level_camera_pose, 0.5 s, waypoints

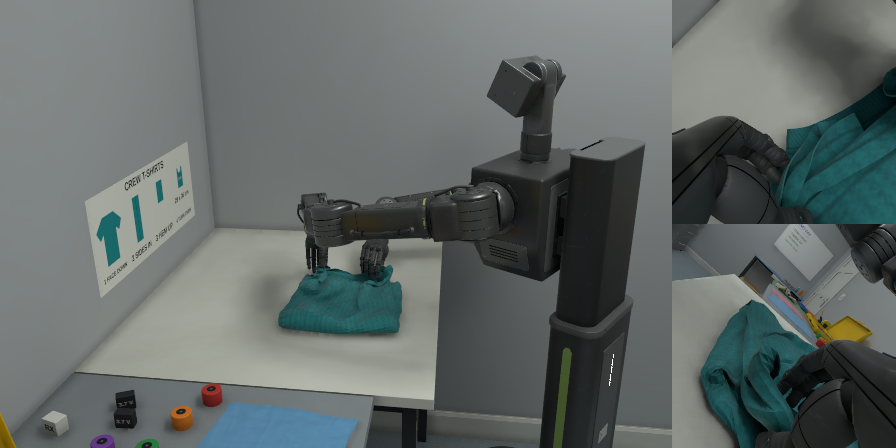R 96 743 1642, -12 92 -37, -28 -38 -88, 32, tips 13 18 104, 18 65 105, 3 62 105, -11 63 103, -25 64 93. L -58 742 1669, -1 93 -36, -3 -36 -93, 32, tips 13 -18 105, 18 -63 107, 2 -63 106, -11 -62 104, -26 -64 94. Base. Camera 775, -1 34 94, 100 3 0
R524686660488592463472462412032t500500500i500500500m500500500r500500500l500500500 L486686667499593464497464407032t500500500i500500500m500500500r500500500l500500500 B500500500

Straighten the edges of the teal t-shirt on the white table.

R525685666501600504474504404051t500489500i500507500m500509500r500509499l501509499 L486685673500600504495504400050t500510499i500492499m501491499r501492498l503491499
